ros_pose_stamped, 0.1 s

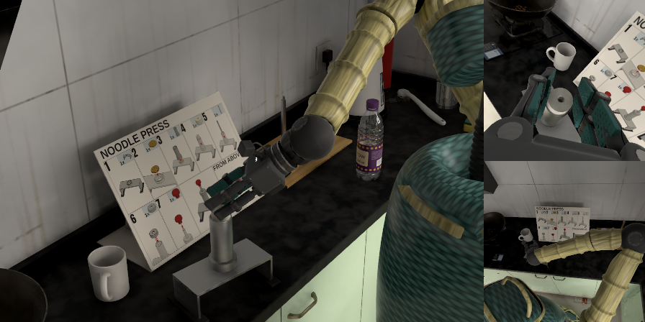R 460 260 1036, 50 61 -61, 78 -63 1, 37. Base. Camera -529 912 1770, 71 -51 -48, -60 -80 -3
pose: {position: {x: 0.4600, y: 0.2596, z: 1.0358}, orientation: {x: -0.809, y: -0.387, z: -0.400, w: 0.187}}
gripper: {position: 0.0374}
base: {forward: 0.0000, left: 0.0000, turn_left: 0.000}

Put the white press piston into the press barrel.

pose: {position: {x: 0.4602, y: 0.2595, z: 1.0316}, orientation: {x: -0.809, y: -0.387, z: -0.401, w: 0.187}}
gripper: {position: 0.0279}
